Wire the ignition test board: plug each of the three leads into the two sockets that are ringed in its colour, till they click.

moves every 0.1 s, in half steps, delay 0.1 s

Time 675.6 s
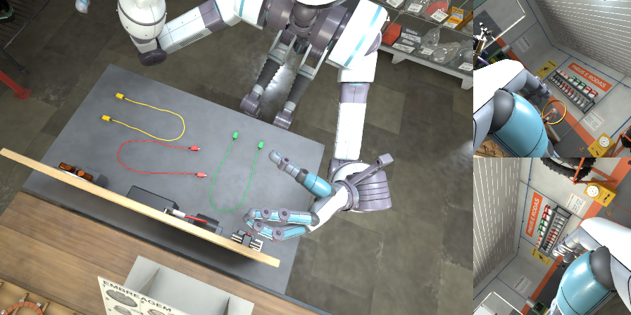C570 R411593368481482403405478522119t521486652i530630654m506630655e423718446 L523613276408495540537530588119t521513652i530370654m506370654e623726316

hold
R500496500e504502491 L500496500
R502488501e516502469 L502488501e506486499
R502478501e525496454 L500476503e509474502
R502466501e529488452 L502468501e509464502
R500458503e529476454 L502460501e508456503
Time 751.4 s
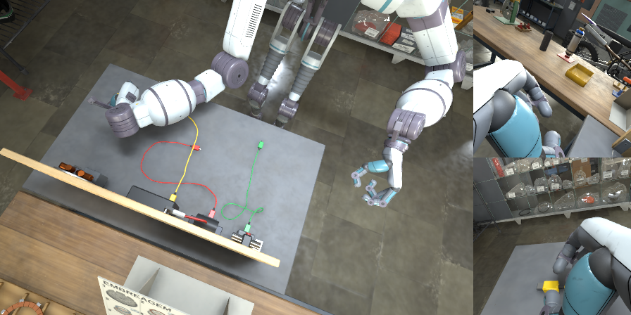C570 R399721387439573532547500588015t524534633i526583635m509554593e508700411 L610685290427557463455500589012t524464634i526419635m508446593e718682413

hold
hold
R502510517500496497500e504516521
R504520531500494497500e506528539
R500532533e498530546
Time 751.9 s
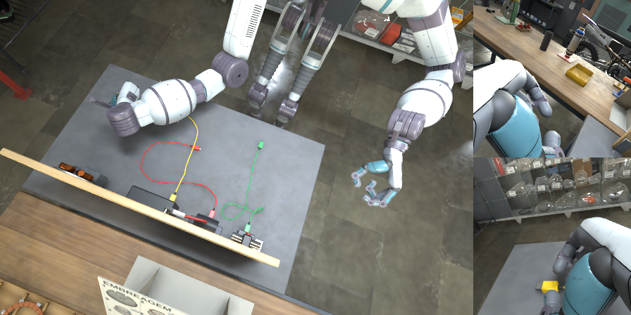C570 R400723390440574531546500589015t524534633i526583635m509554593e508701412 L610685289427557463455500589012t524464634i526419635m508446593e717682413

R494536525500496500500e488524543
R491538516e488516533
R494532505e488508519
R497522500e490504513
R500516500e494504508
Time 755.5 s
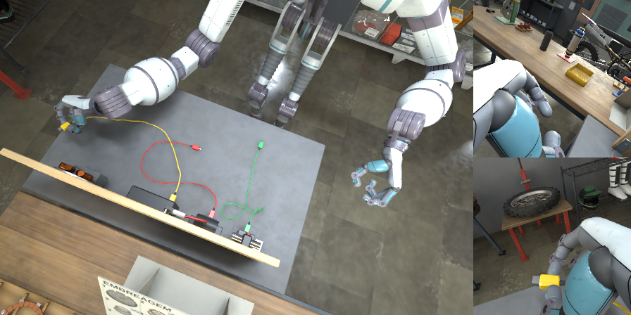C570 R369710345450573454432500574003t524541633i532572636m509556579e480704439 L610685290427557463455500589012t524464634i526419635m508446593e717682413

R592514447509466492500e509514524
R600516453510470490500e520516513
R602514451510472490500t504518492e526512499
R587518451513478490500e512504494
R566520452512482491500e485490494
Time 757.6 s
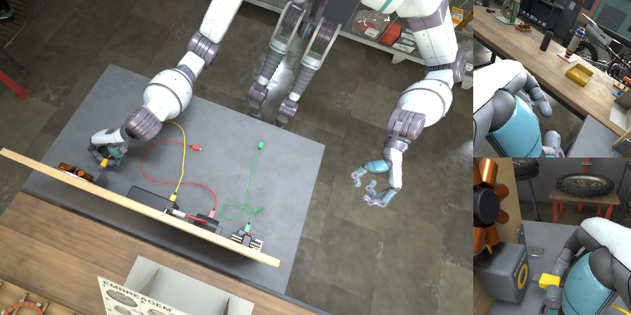C570 R400719318475586455409495541004t526540633i527573636m509556578e480704436 L610685290427557463455500589012t524464634i526419635m508446593e717682413

hold
R500498497
R498498499500498500500
hold
hold
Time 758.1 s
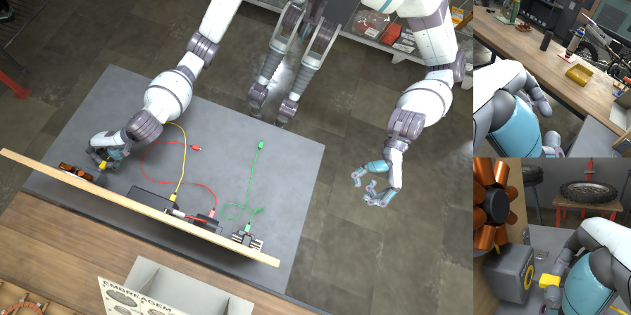C570 R399718316473585455408492539004t526540633i527573636m509556578e480703436 L610685290427557463455500589012t524464634i526419635m508446593e717682413

R500502497
R496502495
R496502492
R496500492t500509496m500499501
R499500492500502500500
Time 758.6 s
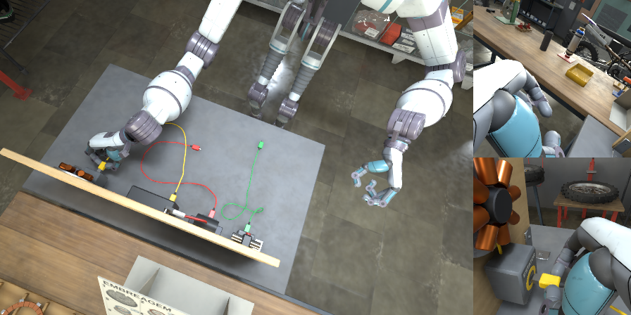C570 R399719315473585455408492539004t526540633i527573636m509556578e480703435 L610685290427557463455500589012t524464634i526419635m508446593e717682413

R499502492
R499502492497502500500
R499502492t501511496i502490495
R500502493t502512495i502488494
Rt503514494i503486493
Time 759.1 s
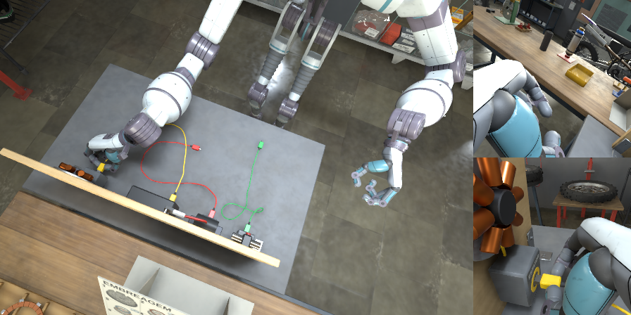C570 R398719314472584454409492540004t524540633i527573636m509556579e480702433 L610685290427557463455500589012t524464634i526419635m508446593e717682413

Rt503516493i503485492
Rt503517492i503483490
Rt503518492i503482490
hold
R501502496502500501500t503521490i504480488
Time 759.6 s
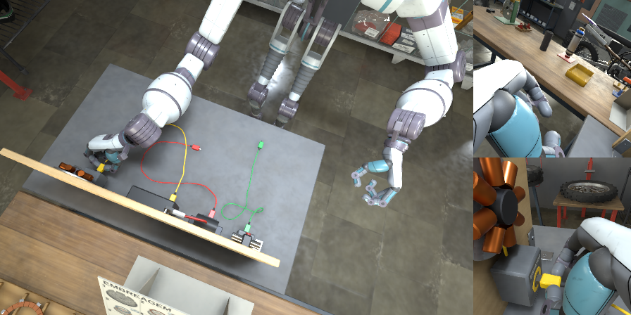C570 R398719313472584454409492540003t524541633i527573636m509556579e480702433 L610685290427557463455500589012t524464634i526419635m508446593e717682413

R502500491506500512500t503523488i502477485
R503498490509500522500
R501500488505502516500
R500500490500502503500e495494494
R497500490493500480500
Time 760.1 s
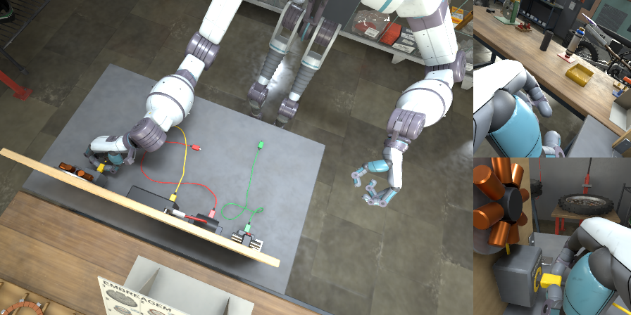C570 R398719313464583457411482541003t523541633i527574636m509556579e480702433 L610685290427557463455500589012t524464634i526419635m508446593e718682413

R497500490486500462500
R497500490488500469500
R500500490496500489500
R502500491506498509500
R503500490510498520500
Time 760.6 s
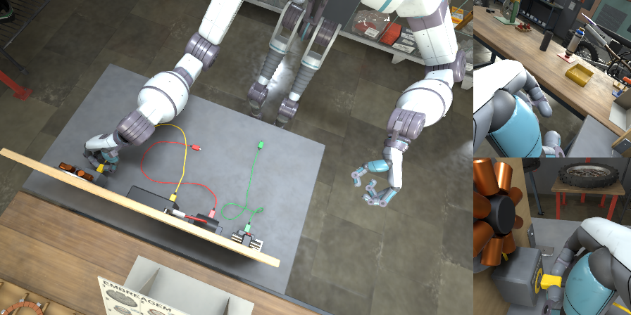C570 R398719313480585451409503542003t523541633i527573636m509556579e480701431 L610685290427557463455501589012t524464634i526419635m508446593e717682413

R503500490506500515500
hold
hold
R500500490505498514500
R501500488508498523500
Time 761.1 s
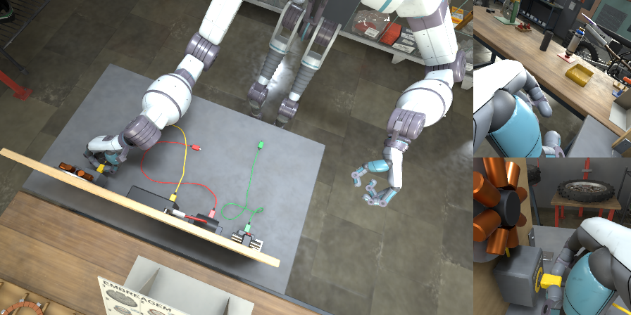C570 R398719313472585455410493542003t523541633i527573636m509556579e480701431 L610685290427557463455501589012t524464634i526419635m508446593e718682413

R501500488507498518500
R498500489500498503500
R497500488491498478500e493490490
R496500489486498459500
R497500488490498470500
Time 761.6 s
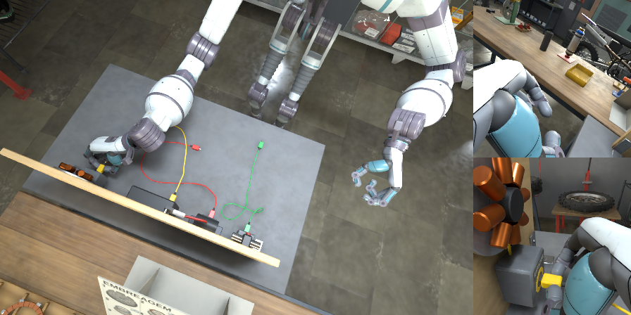C570 R398719312469584455410489541003t523541633i527573636m509556579e480701432 L610685290427557463455501589012t524464634i526419635m508446593e717682413

hold
R503500490504500508500
R503500490508500519500
R503500490506498515500
R503500490502498507500
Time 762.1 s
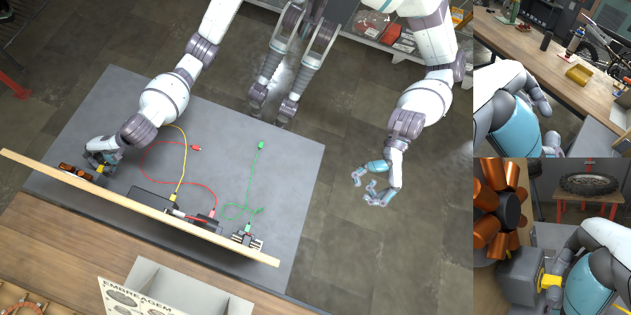C570 R398719312474585454409495541003t523541633i527573636m509556579e480701431 L610685290427557463455501589012t524464634i526419635m508446593e717682413

R502500491
hold
R502500491500500497500
R500500490497500490500
R498500489497498488500
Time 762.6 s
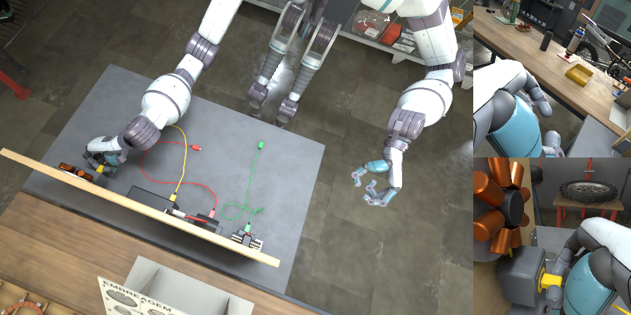C570 R398719312473585454409493541003t523541633i527573636m509556579e480701431 L610685290427557463455501589012t524464634i526419635m508446593e717682413

R501500488504498505500
R501500488509498524500
R501500488506500515500
R502500491499500494500
R501500496497500490500
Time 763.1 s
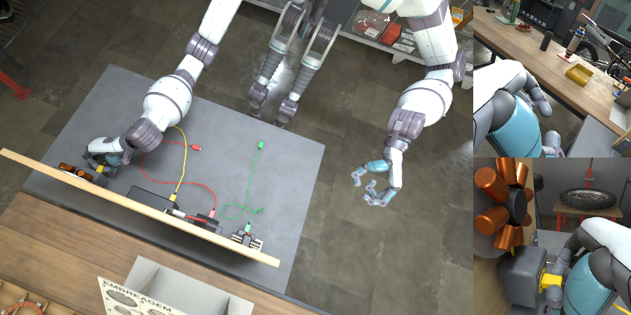C570 R397719311469584456409487541003t523541633i527574636m509556579e480701431 L610685290427557463455501589012t524464634i526419635m508446593e717682413

R501500498
R503500502t506524487
R504500505
R503500502
R501500498
